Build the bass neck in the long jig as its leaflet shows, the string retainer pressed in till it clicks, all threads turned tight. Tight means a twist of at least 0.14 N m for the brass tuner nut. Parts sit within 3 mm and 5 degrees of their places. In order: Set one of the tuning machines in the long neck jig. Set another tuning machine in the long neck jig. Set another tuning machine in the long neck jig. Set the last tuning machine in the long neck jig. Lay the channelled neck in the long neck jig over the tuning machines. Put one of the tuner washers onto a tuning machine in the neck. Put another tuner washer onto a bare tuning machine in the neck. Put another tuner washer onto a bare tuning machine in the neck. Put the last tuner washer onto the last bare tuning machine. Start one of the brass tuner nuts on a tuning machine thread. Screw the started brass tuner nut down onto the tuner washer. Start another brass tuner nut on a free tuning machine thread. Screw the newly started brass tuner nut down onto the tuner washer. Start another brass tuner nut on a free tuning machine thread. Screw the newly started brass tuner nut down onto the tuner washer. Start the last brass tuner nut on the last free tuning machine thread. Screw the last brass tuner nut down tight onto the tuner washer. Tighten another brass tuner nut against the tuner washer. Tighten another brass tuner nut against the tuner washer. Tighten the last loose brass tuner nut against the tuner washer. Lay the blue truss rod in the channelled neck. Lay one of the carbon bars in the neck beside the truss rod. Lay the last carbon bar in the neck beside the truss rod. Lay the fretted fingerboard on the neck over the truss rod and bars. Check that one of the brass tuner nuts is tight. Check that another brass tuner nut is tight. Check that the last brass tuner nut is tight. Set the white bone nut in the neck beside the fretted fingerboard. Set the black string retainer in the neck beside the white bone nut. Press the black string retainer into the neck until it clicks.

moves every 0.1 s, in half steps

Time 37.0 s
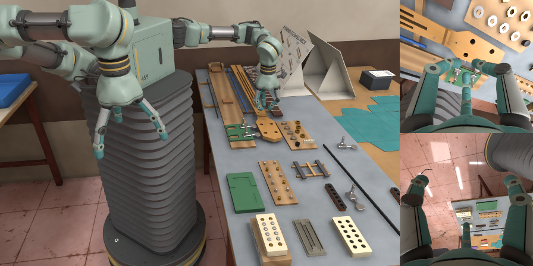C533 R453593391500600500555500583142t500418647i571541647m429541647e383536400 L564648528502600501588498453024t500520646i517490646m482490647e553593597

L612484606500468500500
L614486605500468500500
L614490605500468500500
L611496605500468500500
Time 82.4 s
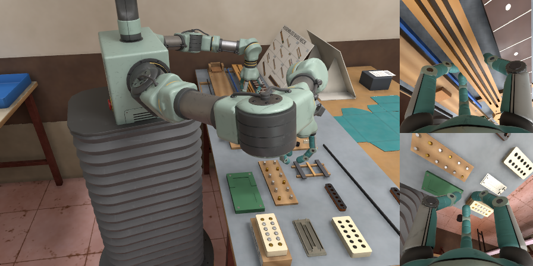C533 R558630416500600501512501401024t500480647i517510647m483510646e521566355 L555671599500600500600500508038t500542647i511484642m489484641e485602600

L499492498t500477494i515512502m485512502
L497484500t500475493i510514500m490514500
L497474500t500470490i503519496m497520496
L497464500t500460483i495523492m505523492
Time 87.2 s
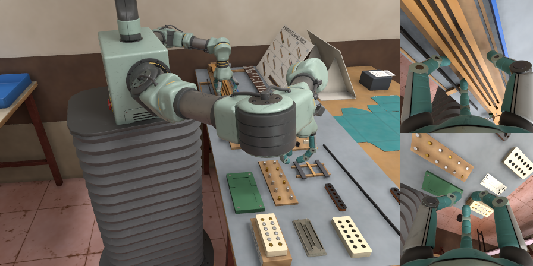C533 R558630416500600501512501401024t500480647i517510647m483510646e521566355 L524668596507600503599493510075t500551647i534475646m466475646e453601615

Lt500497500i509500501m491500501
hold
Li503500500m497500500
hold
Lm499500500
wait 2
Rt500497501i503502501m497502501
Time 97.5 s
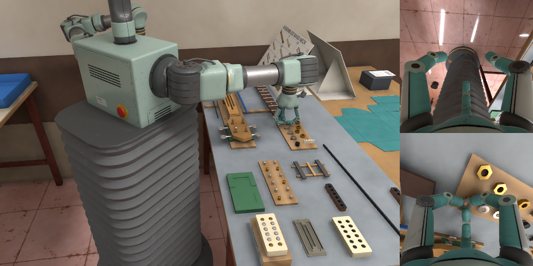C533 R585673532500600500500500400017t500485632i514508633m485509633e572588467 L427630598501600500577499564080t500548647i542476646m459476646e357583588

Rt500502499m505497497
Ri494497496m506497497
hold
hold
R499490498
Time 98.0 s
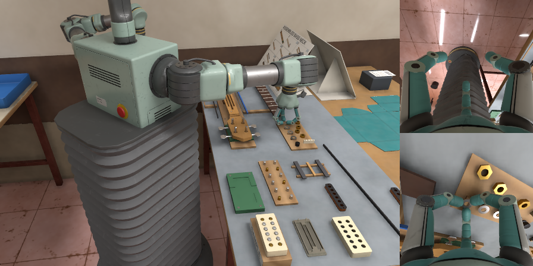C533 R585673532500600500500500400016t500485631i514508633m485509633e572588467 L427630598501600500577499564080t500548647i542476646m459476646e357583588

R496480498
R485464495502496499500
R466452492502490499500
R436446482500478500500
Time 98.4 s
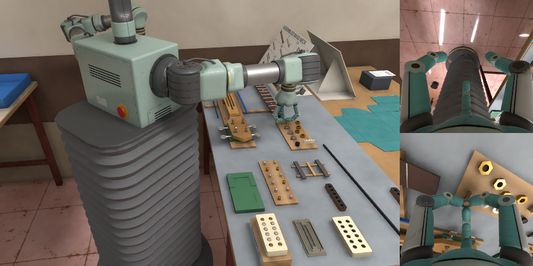C533 R583669532500600501502501400016t500485632i514507632m485508633e573585465 L427630598501600500577500564080t500548647i542476646m459476646e357583588

R405446474500466500500i495499498
R380448470498458501500
R367452468500452500500
R362460467498452501500
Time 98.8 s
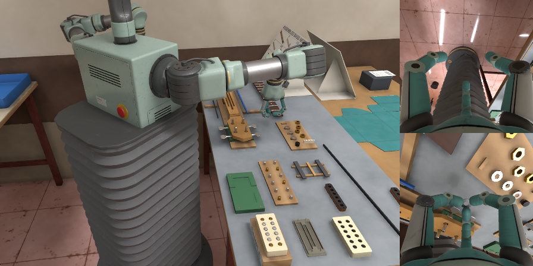C533 R565660528500600501524501403016t500485632i514507633m485508633e574578461 L427630598501600500577499564080t500548647i542476646m459476646e357583588

R363468466500452500500
R376480468498456501500
R393490472500462500500
R426504480498474501500
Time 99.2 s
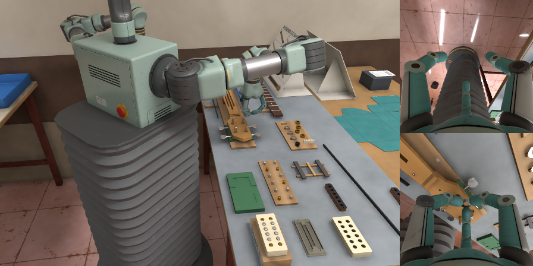C533 R545656523501600501547500412016t500485632i514507633m485508633e573574463 L427630598501600500577499564080t500548647i542476646m459476646e357583588

R457514487498484501500
R483514493
hold
R499500496501500502500
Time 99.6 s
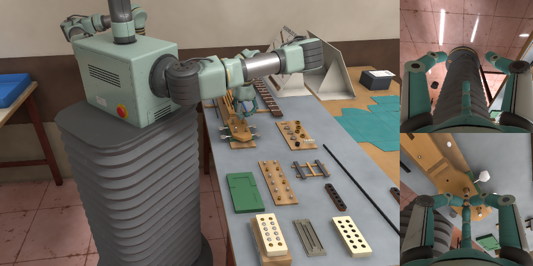C533 R538659521500600500555500417016t500485632i514507633m485508633e572575465 L427630598501600500577500564080t500548647i542476646m459476646e357583588

R500498497
hold
R500498500
R502502506497500500500
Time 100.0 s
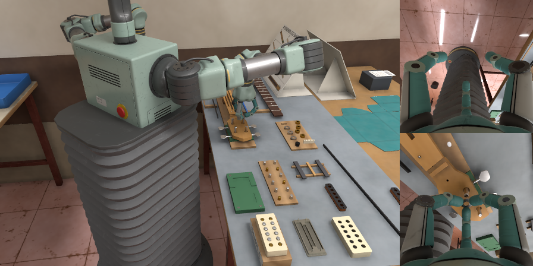C533 R538659521500600500555500417016t500485632i514507633m485508633e572575465 L427630598501600500577499564080t500548647i542476646m459476646e357583588

R504506510496500498500
R506510510496500498500
R505512509496500498500
R504514505
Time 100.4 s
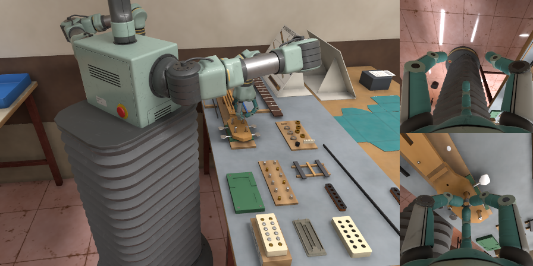C533 R539660523501600498555498417016t500485632i514507633m485508633e571576468 L427630598501600500577499564080t500548647i542476646m459476646e357583588

R501516502m505496497
R500520497503500500500
R500526497506500500500
R499526496507500502500
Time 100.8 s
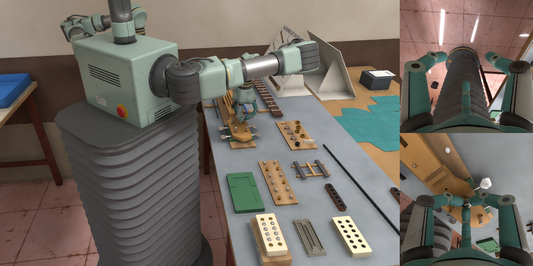C533 R539663524501600498555498417016t500485632i514507633m485508633e571578468 L427630598501600500577499564080t500548647i542476646m459476646e357583588

R500524494t500502499i497499498m504497497
R500514497t500501499i499500499m501499499
R500506497t500499500i501500500m499501500
Rt500498500i502501500m498501500
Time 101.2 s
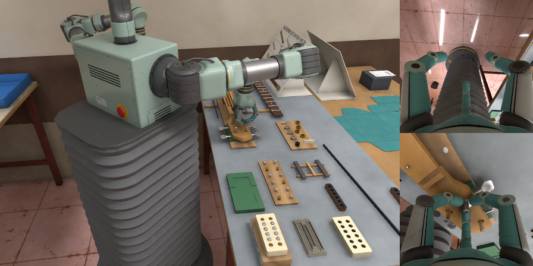C533 R539667524500600500555500417016t500485632i514507633m485508633e572581467 L427630598501600500577499564080t500548647i542476646m459476646e357583588

Rt500496500i503502500m497502500
Rt500495500i504503500m496503500
Rt500495500i506504500m495503500
Rt500496500i504503500
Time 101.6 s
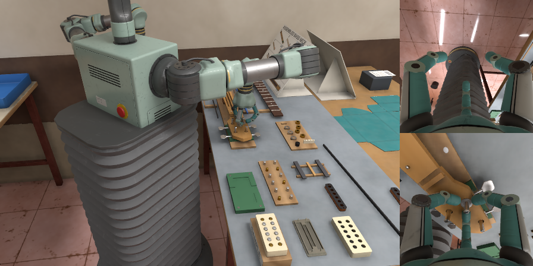C533 R539667524500600500555500417026t500479632i518510632m481511632e572581467 L427630598501600500577499564080t500548647i542476646m459476646e357583588

hold
hold
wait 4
R500486497
R500474497
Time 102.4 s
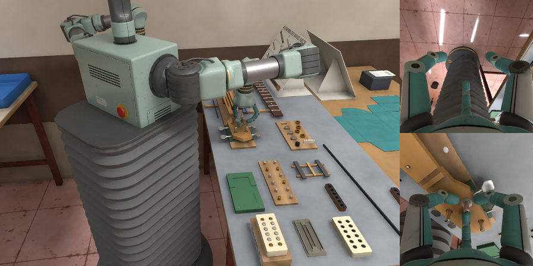C533 R539667524500600500555500417031t500477632i520511632m479512632e572581467 L427630598501600500577499564080t500548647i542476646m459476646e357583588

R502458499t500500501m501500500
R507450496500502500500
R537452497502510499500
R573464495500518500500
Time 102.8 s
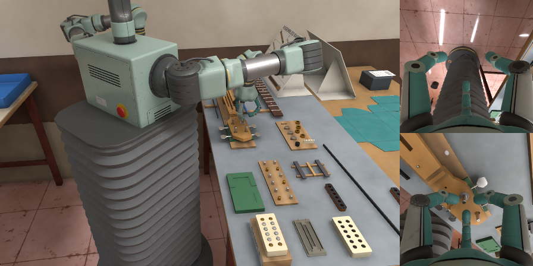C533 R542659524500600501553500415030t500477633i520511632m480512632e572576465 L427630598501600500577499564080t500548647i542476646m459476646e357583588

R615482494500528500500
R641496493500534500500
R658510491500538500500
R658520491500540500500
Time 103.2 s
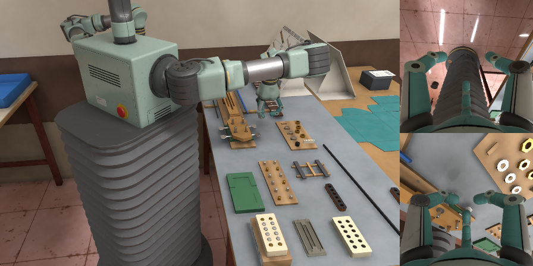C533 R562658523500600500538500407030t500477633i520511632m480512632e574576457 L427630598501600500577499564080t500548647i542476646m459476646e357583588

R645532492502536499500
R622538494502530499500
R581540495500520497500
R544536496500512497500
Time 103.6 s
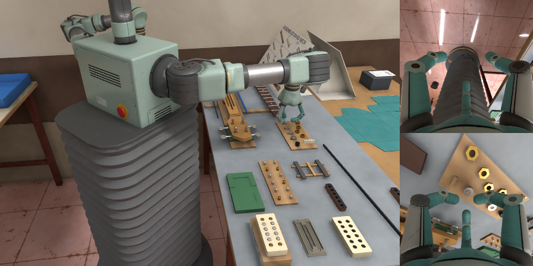C533 R585666522500600500518500402030t500477633i520511632m480512632e575581456 L427630598501600500577499564080t500548647i542476646m459476646e357583588

R514524498
hold
R499500498500500500500
hold
hold
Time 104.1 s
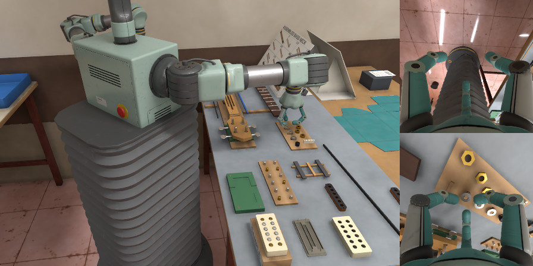C533 R586668522500600500517500401030t500477633i520511632m480512632e575583456 L427630598501600500577499564080t500548647i542476646m459476646e357583588

R499510498
R496520498
R496528498
R497526497
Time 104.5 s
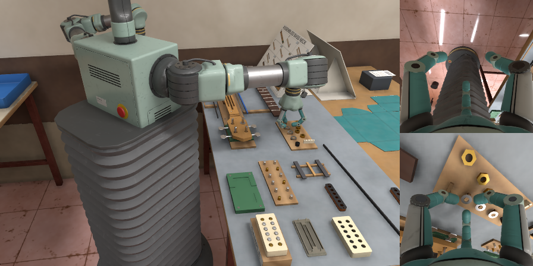C533 R586670522500600500517500402030t500477633i520511632m480512632e575585457 L427630598501600500577499564080t500548647i542476646m459476646e357583588

R500516497
R500508497
hold
Rt500504500i496498500m503498500
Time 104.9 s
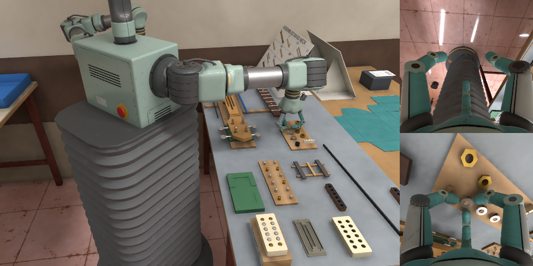C533 R586673522500600500517500402030t500477633i520511632m480512632e575587458 L427630598501600500577499564080t500548647i542476646m459476646e357583588

Rt500505500m504498500
Rt500505500i496498500m504498500
Rt500504500i496498500m504498500
Rt500504500i496498500m504497500
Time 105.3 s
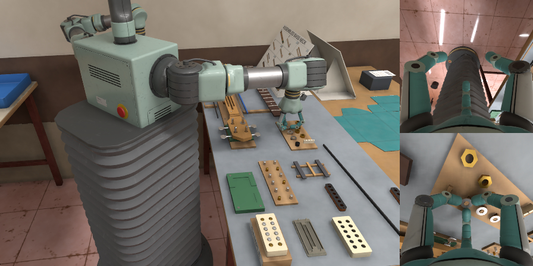C533 R586673522500600500517500402020t500483633i516509633m484509632e575587458 L427630598501600500577499564080t500548647i542476646m459476646e357583588

Rt500504500i496498500m504497500
Rt500504500i500500499m500499500
Rt500500498i497498497m503498497
Rt500501498i494496496m506497496
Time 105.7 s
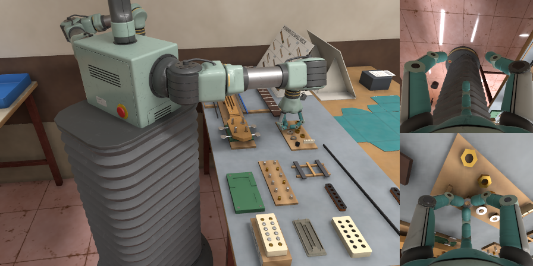C533 R586673522500600500517500401016t500486633i515509633m485508633e575587457 L427630598501600500577499564080t500548647i542476646m459476646e357583588

hold
Ri494497497m506498497
hold
Ri494498497
hold
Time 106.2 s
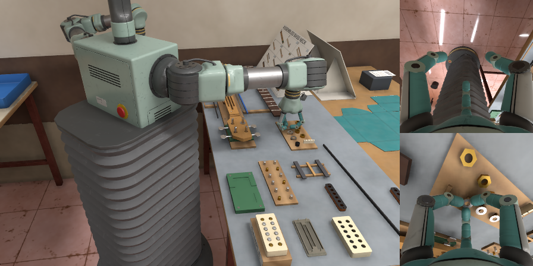C533 R586673522500600500517500401016t500486632i515508633m485508633e575587457 L427630598501600500577499564080t500548647i542476646m459476646e357583588

hold
hold
R497490500
R496480498501498502500
R483464493501494502500m507499496e503474497
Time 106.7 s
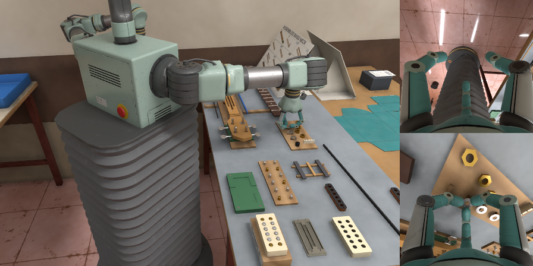C533 R586672522500600500518500402016t500485632i515508633m486508633e575586457 L427630598501600500577500564080t500548647i542476646m459476646e357583588

R466452485500488500500t500501500
R434446473500476500500t500500499m505500497
R406446463500466500500i495498497
R383450452500458500500t500501499
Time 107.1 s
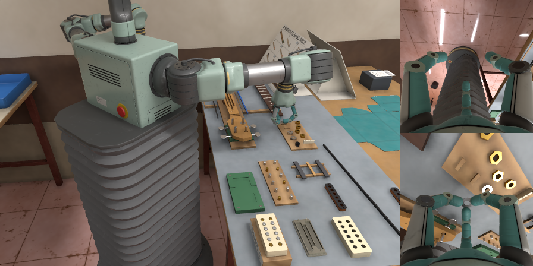C533 R574663518500600501532501405016t500485632i515508633m486507632e575579452 L427630598501600500577499564080t500548647i542476646m459476646e357583588

R371454448500454500500i495498497
R366460448498452501500
R367466449498452501500i495497497
R378478453498456501500
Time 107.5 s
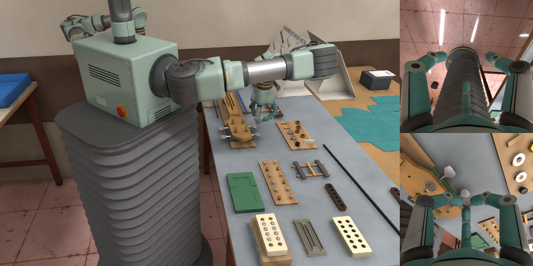C533 R552657510500600501557500418016t500485632i515508633m486507632e576574448 L427630598501600500577499564080t500548647i542476646m459476646e357583588

R395490457498462501500
R427506468498474501500
R457514482501484502500
R482514492
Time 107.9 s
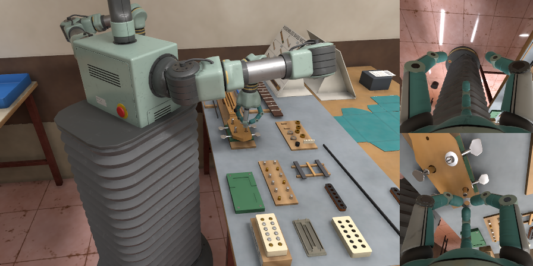C533 R540657505500600500568500427016t500485632i515508633m486507632e575574449 L427630598501600500577499564080t500548647i542476646m459476646e357583588

hold
R497502497498500501500m504501499
Rt500501500i496498497m503501499
R499498498
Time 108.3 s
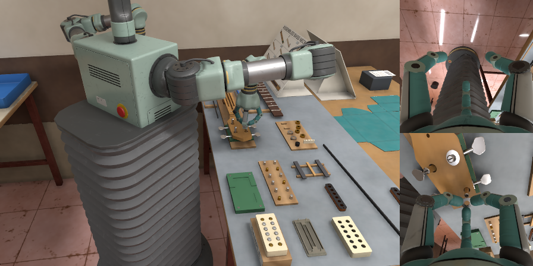C533 R539659505500600500569500428016t500485633i515508633m486508632e575574450 L427630598501600500577499564080t500548647i542476646m459476646e357583588

Ri495498497
R501500504503500497500
R502504509503500495500
R501510510505500493500
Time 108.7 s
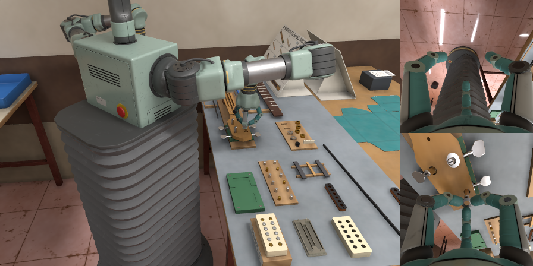C533 R539659506501600501569500428016t500485633i515508632m486508632e575575450 L427630598501600500577499564080t500548647i542476646m459476646e357583588

R501514507503500495500
R500514503502500496500
R500516500
R500520500498500501500
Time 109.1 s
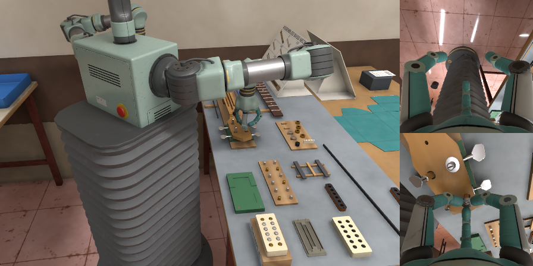C533 R540662507504600502569499428016t500485633i515508632m486508632e575576452 L427630598501600500577499564080t500548647i542476646m459476646e357583588

R502526499497500505500
R502528499498500507500
R500524497i496498498m502501500
R500516497500500503500t500500499i499499499m501500500
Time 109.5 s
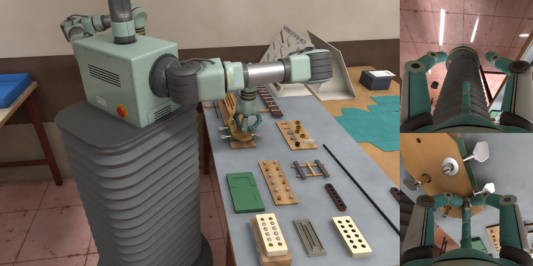C533 R540667507500600501569500428016t500485633i515508632m486508632e575579453 L427630598501600500577499564080t500548647i542476646m459476646e357583588

Rt500499500i501500500m499500500
Rt500498500i502501500m498501500
R497498497t500496500i504502500m497502500
Rt500495500i505503500m496503500
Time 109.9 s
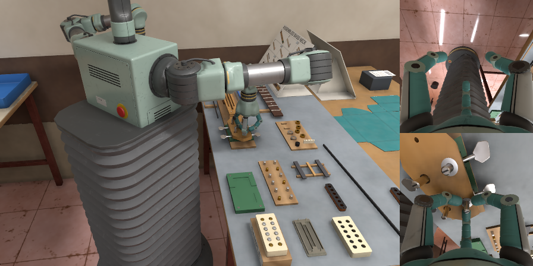C533 R540667507500600500569500428021t500482632i517509632m484509632e575580453 L427630598501600500577499564080t500548647i542476646m459476646e357583588

Rt500493500i505503500m495503500
Rt500496500i503502500
hold
hold
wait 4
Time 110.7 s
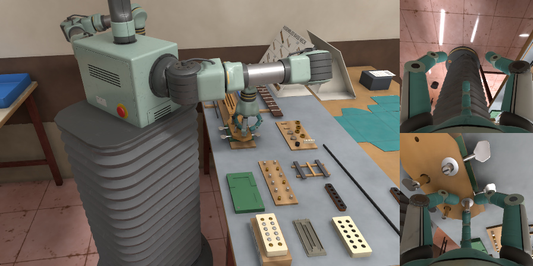C533 R540668507500600500569500428031t500477632i521512632m480512632e575580453 L427630598501600500577499564080t500548647i542476646m459476646e357583588

R500486497
R500472497
R502458499
R507450499500506500500
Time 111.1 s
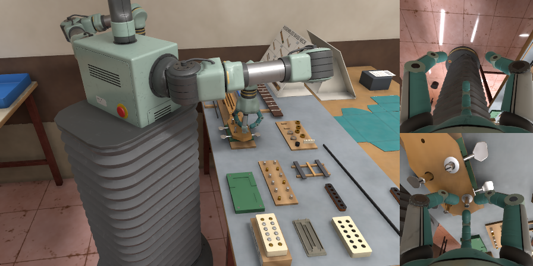C533 R540663507500600501569500428031t500477632i521512632m480512632e575578452 L427630598501600500577499564080t500548647i542476646m459476646e357583588

R538454504500526500500
R573462507500550500500e502480469
R615482513500576500500e504494462
R642496516500594500500
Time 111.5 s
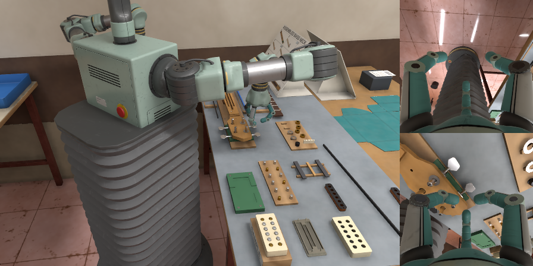C533 R550658508500600500550500414031t500477632i521512632m480512632e576574447 L427630598501600500577499564080t500548647i542476646m459476646e357583588

R656512517500606500500
R658520516500606500500
R644530515499598498500
R623538512499582498500
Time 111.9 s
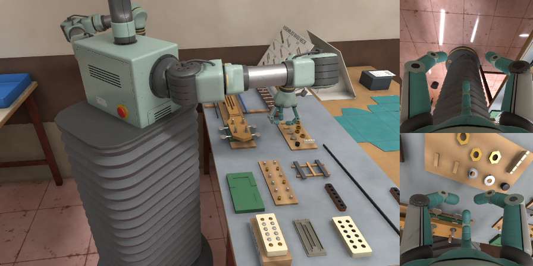C533 R576661511499600500491500400031t500477632i521512632m480512632e576579444 L427630598501600500577499564080t500548647i542476646m459476646e357583588

R580540509499556498500
R544536504500530497500
R514522501502512499500
R503510500
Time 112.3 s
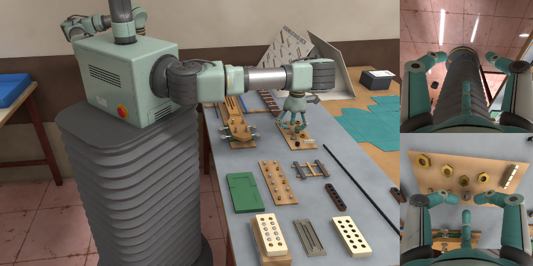C533 R587668513499600499466499406031t500477632i521512632m480512632e576584447 L427630598501600500577499564080t500548647i542476646m459476646e357583588

hold
hold
R499498498
R499500498
R497510497
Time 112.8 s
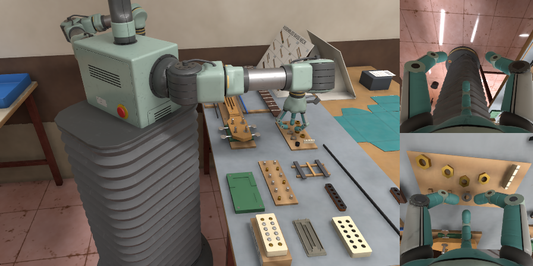C533 R587668513500600500465500406031t500477632i521512632m480512632e576584447 L427630598501600500577499564080t500548647i542476646m459476646e357583588

R497520497500498497500
R497528497
R497526497
R497518497
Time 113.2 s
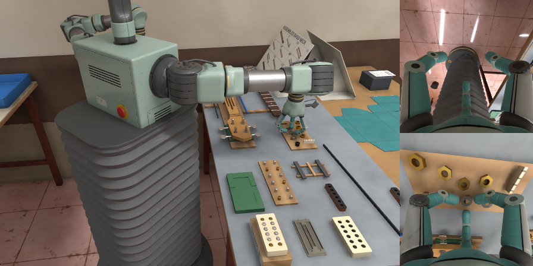C533 R587673513501600500466500406031t500477632i521512632m480512632e576586448 L427630598501600500577499564080t500548647i542476646m459476646e357583588

hold
hold
Rt500505500i497498500m503498500
Rt500506500i496498500m504498500
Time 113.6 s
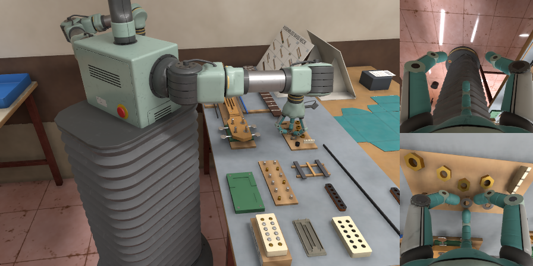C533 R587673513501600500466500406027t500479632i519511632m481511632e576587448 L427630598501600500577499564080t500548647i542476646m459476646e357583588

hold
Rt500503500i496498500m504498500
Rt500503500i496498500m504498500
Rt500503500i496498500m504498500
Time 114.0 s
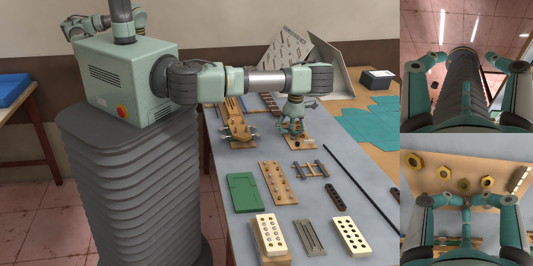C533 R587673513501600500466500406019t500484632i515509632m485509633e576587448 L427630598501600500577499564080t500548647i542476646m459476646e357583588

Rt500504500i496498500m499500500
Rt500499500i499499500m502499499
Rt500501498i497498497m505497497
Rt500500499i498498498m504498498
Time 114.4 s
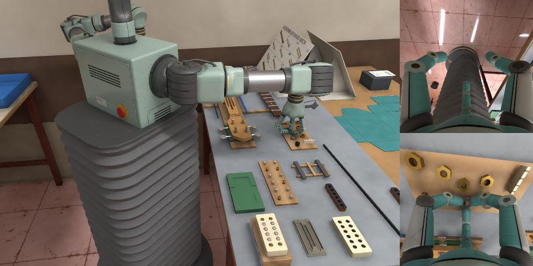C533 R587673513501600500466500406016t500484632i514508632m485509633e576587448 L427630598501600500577499564080t500548647i542476646m459476646e357583588

Rt500501499
hold
Rt500502499m504498498
Rt500502498i498498498
Rm505497497
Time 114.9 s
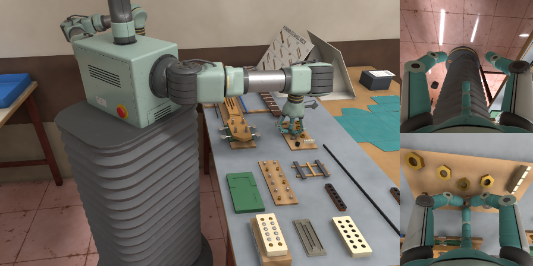C533 R587673513501600500466500406016t500484632i513508632m485509632e576587448 L427630598501600500577499564080t500548647i542476646m459476646e357583588

hold
hold
R502488499
R497476500
R474460501500496500500
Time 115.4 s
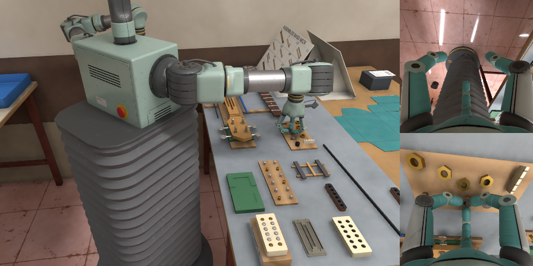C533 R587672513501600500466500406016t500484632i514508632m486508632e576586448 L427630598501600500577499564080t500548647i542476646m459476646e357583588

R442450506500490500500t500502499i499499499m501498499
R400446511500482500500
R370446516500474500500
R347452517500470500500
